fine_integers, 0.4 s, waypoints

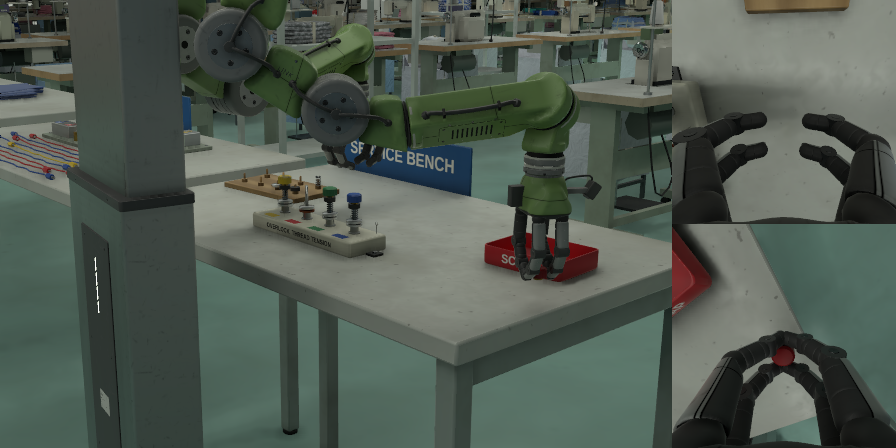R 394 -367 875, 0 0 -100, -29 -96 0, 0, tips 19 -3 146, 18 4 146, -18 2 146, -18 -4 147. L 465 286 914, 1 1 -100, 98 19 1, 34, tips 18 25 131, 18 -25 131, -18 -25 131, -18 25 131. Base. Camera -567 -1415 1313, 49 84 -25, 86 -50 0
39383,-36725,87471,31051,-4679,-61,0,1920,-314,14632,1842,389,14608,-1842,216,14551,-1842,-399,14650,46482,28572,91364,19979,24244,153,3418,1843,2514,13064,1843,-2505,13103,-1842,-2519,13057,-1842,2518,13050,0,0,0

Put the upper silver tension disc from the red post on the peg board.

39391,-36754,87455,31061,-4683,-38,0,1820,305,14333,1842,-507,14184,-1842,-537,14194,-1842,526,14221,43212,19048,93428,21801,22555,23,3419,1843,2539,13066,1842,-2514,13094,-1842,-2528,13049,-1842,2530,13042,-26,6,1
